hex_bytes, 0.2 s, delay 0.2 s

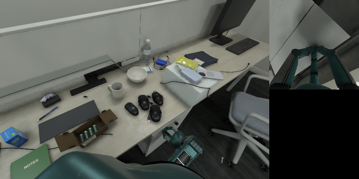R 202 757 287, -45 58 68, -52 -79 32, 0, tips 0 -8 153, 6 4 153, -7 4 152. Base. Head 41 49. Camera 1390, 0 76 65, 100 0 0

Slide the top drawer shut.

81B7877038008008009F280069C8109428BF81B6A98C6817800800800800800
